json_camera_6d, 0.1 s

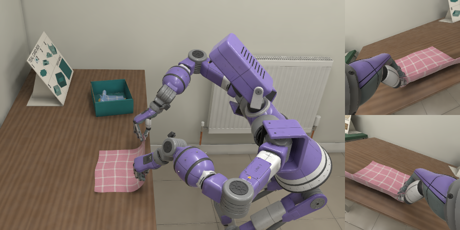R -134 103 1622, -2 97 25, -99 0 -11, 0, tips 14 40 124, 21 49 125, 2 48 126, -13 47 122. L -113 227 1430, -8 64 77, 99 0 11, 0, tips 14 -42 124, 21 -52 126, 5 -48 126, -12 -47 122. Base. Camera 1051, 6 -84 -54
{"right": {"position": [-0.134, 0.103, 1.622], "rotation": [0.105, 0.251, -0.962, -0.994, 0.003, -0.108], "gripper": 0.000, "thumb": [0.014, 0.040, 0.124], "index": [0.021, 0.049, 0.125], "middle": [0.002, 0.048, 0.126], "ring": [-0.013, 0.047, 0.122]}, "left": {"position": [-0.113, 0.227, 1.430], "rotation": [-0.068, -0.772, 0.631, 0.994, 0.000, 0.107], "gripper": 0.000, "thumb": [0.014, -0.042, 0.124], "index": [0.021, -0.052, 0.126], "middle": [0.005, -0.048, 0.126], "ring": [-0.012, -0.047, 0.122]}, "base": [0.000, 0.000, 0.000]}

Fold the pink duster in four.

{"right": {"position": [-0.134, 0.103, 1.623], "rotation": [0.105, 0.251, -0.962, -0.994, 0.003, -0.108], "gripper": 0.000, "thumb": [0.020, 0.073, 0.107], "index": [0.019, 0.028, 0.115], "middle": [0.005, 0.038, 0.120], "ring": [-0.013, 0.047, 0.122]}, "left": {"position": [-0.114, 0.227, 1.430], "rotation": [-0.068, -0.772, 0.631, 0.994, -0.001, 0.106], "gripper": 0.000, "thumb": [0.020, -0.074, 0.107], "index": [0.019, -0.029, 0.116], "middle": [0.005, -0.037, 0.120], "ring": [-0.012, -0.047, 0.122]}, "base": [0.009, 0.000, 0.000]}
